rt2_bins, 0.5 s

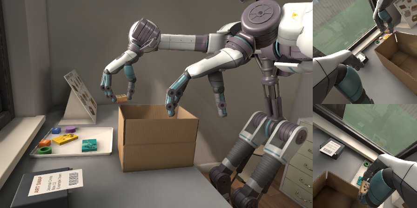R 721 17 1022, -12 0 -99, 99 -4 -12, 36, tips 22 27 153, 30 82 155, 6 85 154. L 555 291 1044, 1 -1 -100, -97 26 -1, 119, tips 21 14 152, 30 -130 154, 6 -130 155. Base. Camera 827 718 1177, -33 -91 -25, -95 32 7

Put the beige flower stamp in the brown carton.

0 38 148 126 129 134 126 210 128 128 128 128 128 128 128 128 128 128 128 128 128 128 128 0 128 128 128 128 128 128 128 128 128 128 128 128
